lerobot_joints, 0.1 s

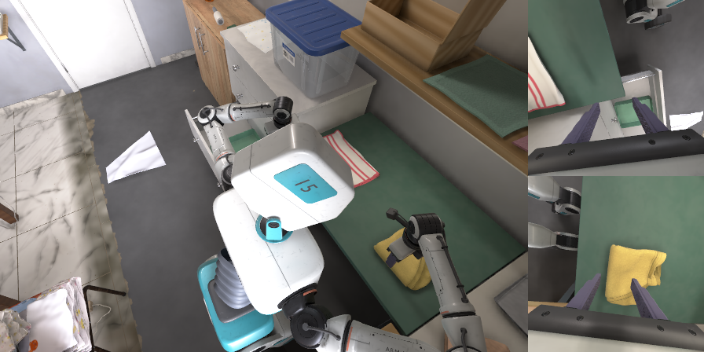R joints 116 46 -100 113 104 -88 -26, 428 -183 525, 13 1 -99, 99 4 13, 70. L joints 89 89 -65 129 92 -113 -58, 317 429 524, 8 21 -97, -99 10 -6, 76. Torso joints 184. Base. Camera -81 -307 1452, 23 54 -81, 90 -44 -4
{"right_j1.pos": 116.5, "right_j2.pos": 46.1, "right_j3.pos": -99.8, "right_j4.pos": 113.4, "right_j5.pos": 103.9, "right_j6.pos": -88.3, "right_j7.pos": -26.5, "right_grip.pos": 55, "left_j1.pos": 89.2, "left_j2.pos": 88.8, "left_j3.pos": -65.2, "left_j4.pos": 128.8, "left_j5.pos": 92.4, "left_j6.pos": -112.9, "left_j7.pos": -57.6, "left_grip.pos": 59, "t1.pos": 183.5, "forward.pos": 0.0, "left.pos": 0.0, "turn_left.pos": 0.0}

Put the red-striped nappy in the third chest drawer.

{"right_j1.pos": 115.9, "right_j2.pos": 45.8, "right_j3.pos": -100.1, "right_j4.pos": 113.0, "right_j5.pos": 103.9, "right_j6.pos": -88.3, "right_j7.pos": -26.6, "right_grip.pos": 55, "left_j1.pos": 88.7, "left_j2.pos": 80.8, "left_j3.pos": -64.7, "left_j4.pos": 125.7, "left_j5.pos": 94.0, "left_j6.pos": -113.7, "left_j7.pos": -60.5, "left_grip.pos": 57, "t1.pos": 183.5, "forward.pos": 0.0, "left.pos": 0.0, "turn_left.pos": 0.0}
